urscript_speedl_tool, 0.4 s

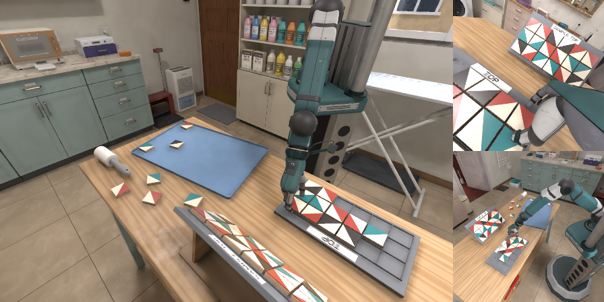R 210 513 455, 27 96 -3, -65 16 -74, 38, tips 15 10 124, 15 83 126, 6 43 68. Base. Camera 554, 0 58 82, 100 1 0

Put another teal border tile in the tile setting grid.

speedl(in_tool([0.005, -0.010, -0.053, -0.01, -0.04, -0.04]), a=5)
rq_move(150)
set_thumb([0.000, 0.000, 0.000])
set_index([0.000, 0.000, 0.000])
set_middle([0.000, 0.003, 0.007])
set_base([0.000, 0.000, 0.000])
